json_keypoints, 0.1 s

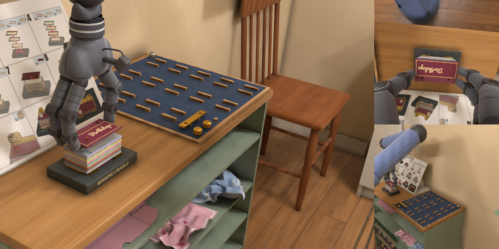R 693 148 892, 0 0 -100, 18 98 0, 96, tips 0 -61 177, 15 58 178, -15 56 178. Camera 264 880 1346, 27 -84 -46, -94 -34 7
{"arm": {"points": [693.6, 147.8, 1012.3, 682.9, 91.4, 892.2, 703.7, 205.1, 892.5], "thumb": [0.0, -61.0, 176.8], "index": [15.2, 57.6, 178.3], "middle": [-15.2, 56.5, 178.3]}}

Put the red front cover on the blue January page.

{"arm": {"points": [693.6, 147.4, 1009.2, 684.4, 98.3, 889.1, 702.5, 197.3, 889.4], "thumb": [0.0, -52.3, 177.4], "index": [15.2, 52.7, 178.5], "middle": [-15.2, 48.0, 178.4]}}
